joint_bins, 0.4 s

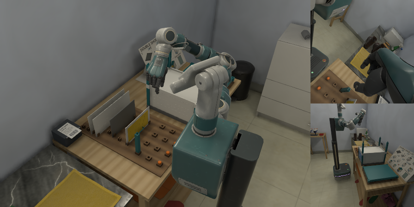R joints 88 80 -54 115 136 -97 -46, 333 -242 1249, 0 1 -100, -9 100 1, 23, tips 15 20 124, 15 73 126, 7 43 74, -10 40 66, -22 39 59. Torso joints 766. Base. Camera -119 672 2010, 35 -68 -64, -89 -46 0

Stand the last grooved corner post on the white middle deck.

109 126 118 130 106 152 122 62 128 128 128 128 128 128 128 128 128 128 128 128 128 128 128 128 128 128 128
